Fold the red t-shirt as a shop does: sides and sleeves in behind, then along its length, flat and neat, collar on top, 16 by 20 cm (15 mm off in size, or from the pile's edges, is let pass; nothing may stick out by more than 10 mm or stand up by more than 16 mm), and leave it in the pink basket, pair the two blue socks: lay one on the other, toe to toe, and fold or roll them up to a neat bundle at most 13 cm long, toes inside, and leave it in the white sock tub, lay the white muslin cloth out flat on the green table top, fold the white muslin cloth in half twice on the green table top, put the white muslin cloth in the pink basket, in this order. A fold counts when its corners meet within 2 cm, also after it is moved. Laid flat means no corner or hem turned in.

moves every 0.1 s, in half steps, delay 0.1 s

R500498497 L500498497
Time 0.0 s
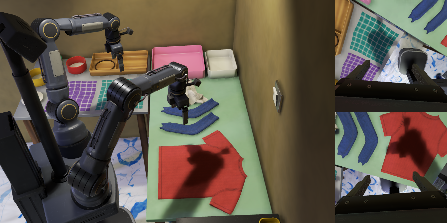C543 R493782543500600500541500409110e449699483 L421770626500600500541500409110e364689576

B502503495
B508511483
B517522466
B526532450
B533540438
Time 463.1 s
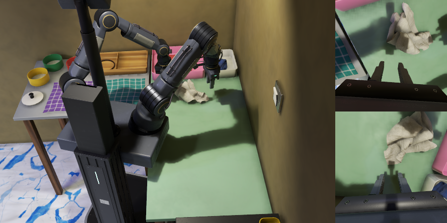C543 R535817633498600508471491595034e521704574 L484815636513599498593487465036e418706622

L498500500500500500500
hold
R498498500500502500500 L498498498
R498498500500508500500
R498498498500514500500
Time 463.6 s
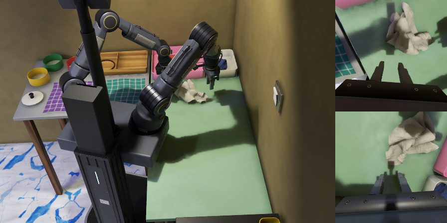C543 R535818633498600509472491596034e521704574 L484815636513599498593487466036e418706622

R498498498498522500500
R496498500498530502500
R496500502498534502500
R496500500498538502500
R496500500498538500500
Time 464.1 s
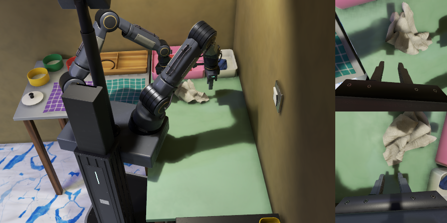C543 R535818633498600508496492600034e520703576 L484815636513599498593487466036e418706622

R496500500498538500500
R496500500498538502500
R496500500498538502500
R496502500498538502500
R496502500498538502500
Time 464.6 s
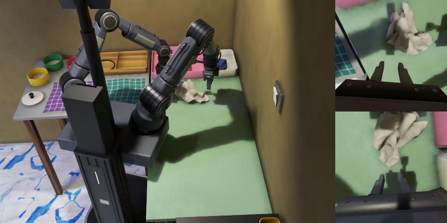C543 R534818634499600506530494595034e518703579 L484815636513599498593487466036e418706622

R498504498498538502500
R496504500498538500500
R496504500498538500500
R496504500498538502500
R498506498498538502500
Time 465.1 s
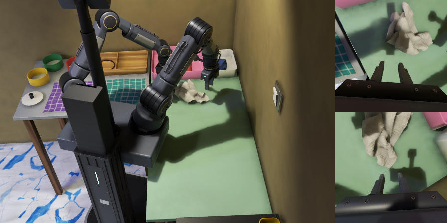C543 R534820634500600505561497579034e516703582 L484815636513599498593487466036e418706622

R496506498498538502500
R496506498498538502500
R496508500498538502500
R496510500498538502500
R498510498498538500500
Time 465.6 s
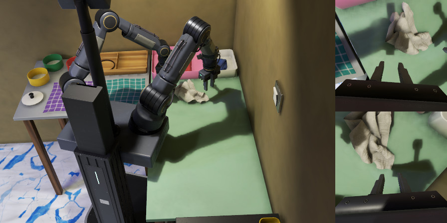C543 R534822634499600503584499554034e515704586 L484815636513599498593487466036e418706622

R498508498498540500500
R496510500498540502500
R498512500498538502500
R498512498498538502500
R498512498498538502500
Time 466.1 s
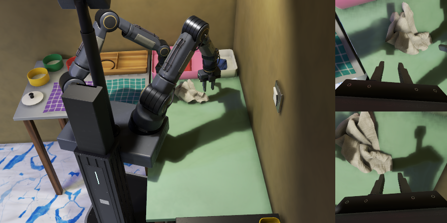C543 R534825634498600502597502522034e514705590 L484815636513599498593487466036e418706622

R498512498498538502500
R498514500498538500500
R498514500498536500500
R496516500498538502500
R498520498498536502500
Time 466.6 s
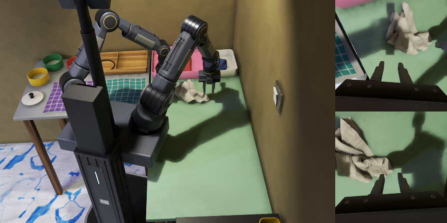C543 R534829634497600501599503488034e513707594 L484815636513599498593487466036e418706622

R498532498500524500500
R498546498
R498548498500502500500
R498540498
R498522498
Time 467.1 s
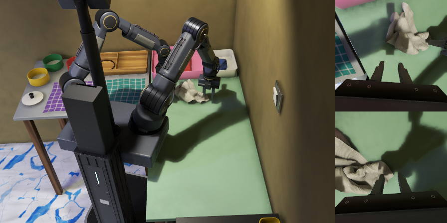C543 R533840634496600501596504474034e515714600 L484815636513599498593487466036e418706622

hold
R498498500
hold
hold
R498500498
R498502498
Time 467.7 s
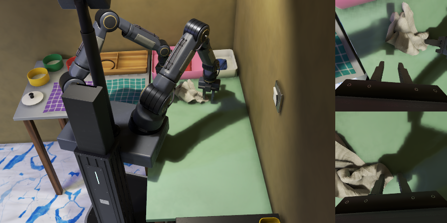C543 R534842634496600501596504474034e516714601 L484815636513599498593487466036e418706622

R498504498
R498504500
R498502500
R498502498
R498504498
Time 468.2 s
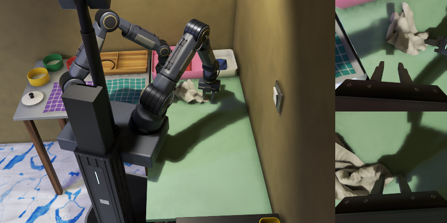C543 R534843634496600501596504474034e516715601 L484815636513599498593487466036e418706622

R498504498
R498504498
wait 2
R496504498500500500497
hold
R494502501500500502492
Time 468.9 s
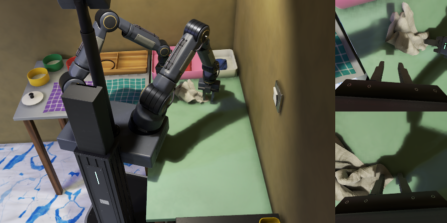C543 R533843634497600501596503474034e516716602 L484815636513599498593487466036e418706622

R492502501
R490502501500500500495
R488502501
R490502499500500500494
R492502499
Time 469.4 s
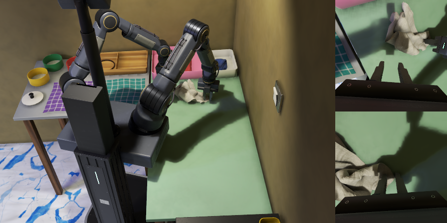C543 R532843635497600501596503474016e515715602 L484815636513599498593487466036e418706622

R494502499500500500497
hold
R494502499500500500497
R492502499
R492502499500500500497
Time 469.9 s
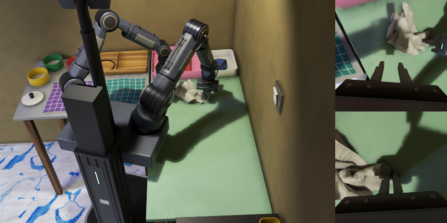C543 R531843635497600501596504474008e515715603 L484815636513599498593487466036e418706622

R492502499
R494502499
R492502499
hold
hold
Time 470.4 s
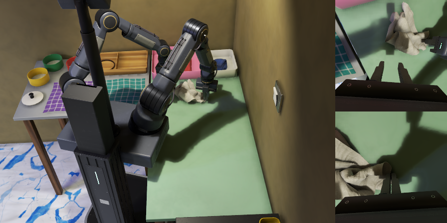C543 R530843635497600501596504474002e514715603 L484815636513599498593487466036e418706622

hold
hold
R496504498
hold
R496502498
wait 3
R499492494500502500500
R501484488500506500500
R504472481500508500500
R507464475500512500500
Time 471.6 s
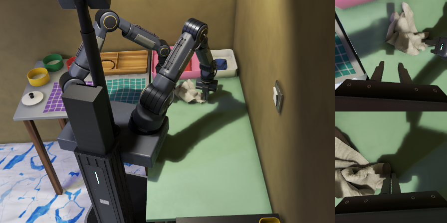C543 R530842634496600501596504471002e514713601 L484815636513599498593487466036e418706622

R509464471500514500500
R510468467500516502500
R512470460500520502500
R509472455500520502500
R507476453500520502500
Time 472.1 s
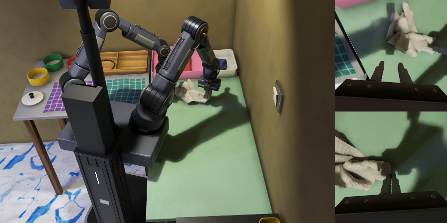C543 R533833626496600502590505458002e513706592 L484815636513599498593487466036e418706622

R507478451502520502500
R506478447502520500500
R506480445500520500500
R504482447500520502500
R504486449500520502500
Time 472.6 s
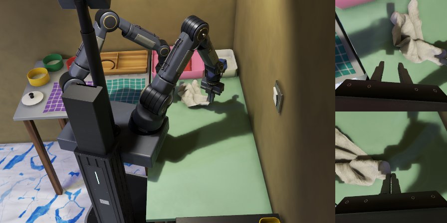C543 R535828613495600504581506442002e513700581 L484815636513599498593487466036e418706622

R504488449500522502500
R504488447500522500500
R504490445502524500500
R504490447502524500500
R504492447502522500500
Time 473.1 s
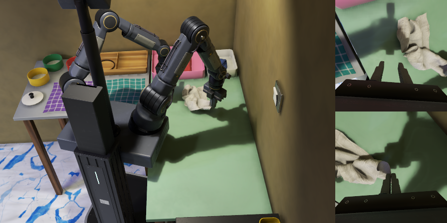C543 R537825599495600506568508427002e512697572 L484815636513599498593487466036e418706622

R504492447500522500500
R504494449500522500500
R503496455502520500500
R502498462502516500500
R499498472500512500500
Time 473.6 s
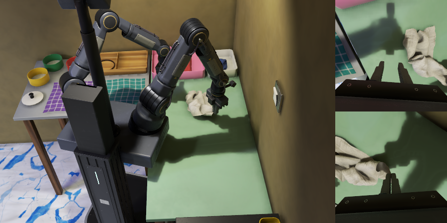C543 R538824587496600508553509416002e511695565 L484815636513599498593487466036e418706622

R498498484
hold
R498498498
hold
hold
R497510494
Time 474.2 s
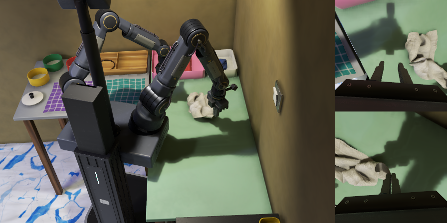C543 R539824584496600508550509414002e511695564 L484815636513599498593487466036e418706622

R499528488
R498540484
R498544482
R498544484
R498544486
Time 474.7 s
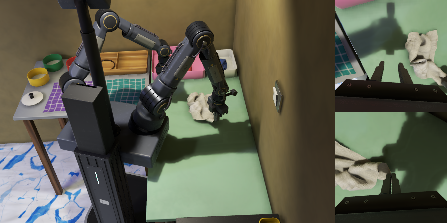C543 R539833581496600508550509414002e520701567 L484815636513599498593487466036e418706622

R497534490
hold
hold
hold
R498498500502502500518
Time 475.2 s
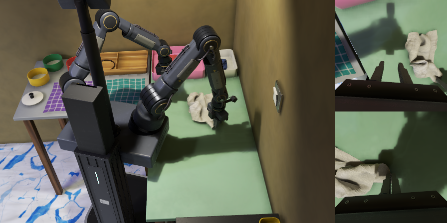C543 R538839580496600508550509414002e523704567 L484815636513599498593487466036e418706622

hold
hold
R498498498
R498498498500500498513
R498496496
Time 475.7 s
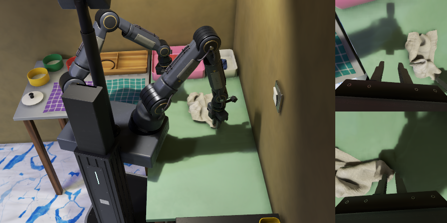C543 R539839580496600509549509414027e524704566 L484815636513599498593487466036e418706622

R499492492
R499492492
hold
hold
R498496500500498500500
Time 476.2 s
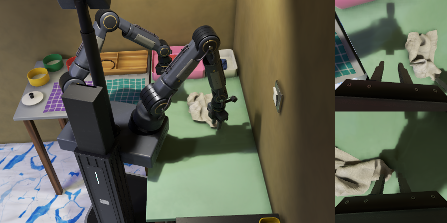C543 R539838579497600509550509414033e523703566 L484815636513599498593487466036e418706622

R498488500498492500500 L498498500500502500500
R498478500498486498500 L498498502502506498500
R498468502496478496500 L498500504502508498500
R498460502494472497500 L499500506502510500497
R499454506494468497500 L501498506502512500500
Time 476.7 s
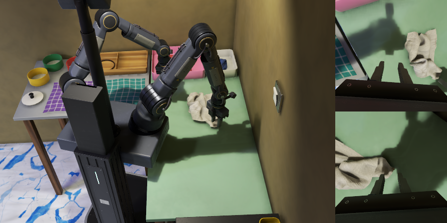C543 R539832579497600505562506422033e517699566 L484815636514599498591487461036e417707623

R499456508494466497500 L501498508504514500500
R499462510494464497500 L503498506504514498500
R499470512494464497500 L503498506502514500500
R500478514496464496500 L503498506502516500500
R498482516500462498500 L503498506504516500500
